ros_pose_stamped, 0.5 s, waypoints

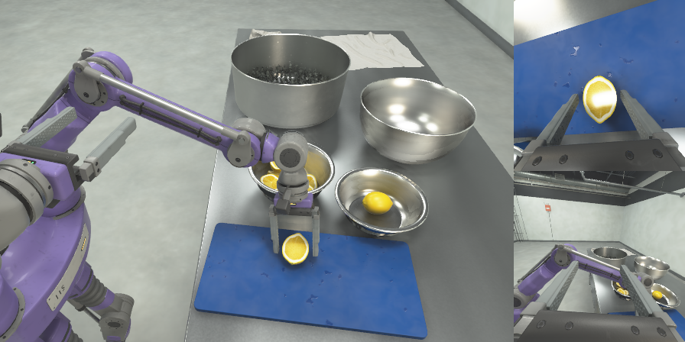R 332 -123 1355, 20 98 -7, 98 -20 -4, 80. L 641 -17 939, 9 -33 -94, -97 18 -16, 80. Camera 559 -545 1639, -1 75 -66, 100 2 1
right_pose: {position: {x: 0.3317, y: -0.1226, z: 1.3545}, orientation: {x: -0.574, y: -0.452, z: -0.521, w: 0.441}}
right_gripper: {position: 0.0800}
left_pose: {position: {x: 0.6407, y: -0.0171, z: 0.9386}, orientation: {x: 0.620, y: -0.766, z: 0.157, w: 0.069}}
left_gripper: {position: 0.0800}

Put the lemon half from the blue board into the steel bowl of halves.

right_pose: {position: {x: 0.3316, y: -0.1225, z: 1.3548}, orientation: {x: -0.574, y: -0.452, z: -0.521, w: 0.441}}
left_pose: {position: {x: 0.6404, y: -0.0172, z: 0.9380}, orientation: {x: 0.617, y: -0.768, z: 0.156, w: 0.069}}
left_gripper: {position: 0.0751}
